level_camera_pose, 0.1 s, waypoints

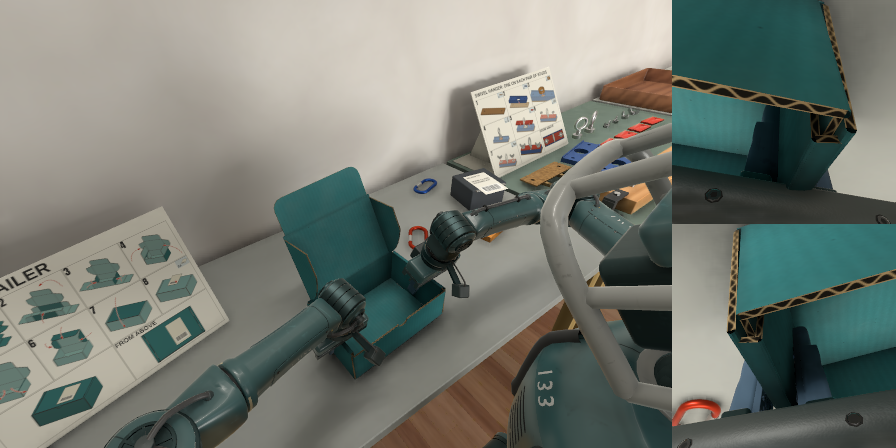R 129 589 546, -22 94 27, -83 -3 -56, 15. L -65 612 419, -16 95 29, -83 3 -56, 9. Base. Camera 633, -6 59 81, 100 10 0
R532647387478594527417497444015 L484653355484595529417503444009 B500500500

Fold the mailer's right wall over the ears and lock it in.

R532647387480594528418499443000 L484653355481594528417500444000
